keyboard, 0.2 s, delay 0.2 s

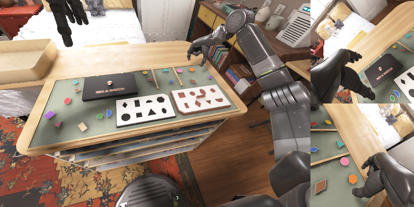R 216 341 535, 0 100 0, -71 0 70, 41, tips 15 6 125, 15 80 126, 6 43 74, -10 40 66, -21 39 60. L -184 122 308, 0 100 0, 10 0 -100, 96, tips 15 12 123, 21 -106 124, 4 -106 125, -13 -107 122, -28 -104 102. Base. Camera 415, 3 80 60, 100 -4 0

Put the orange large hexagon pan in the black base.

R> f2 x17 thumb 0 4 -1 index 1 -11 -2 middle 0 0 -1 ring 0 0 -1 L> a54 f10 s16 e3
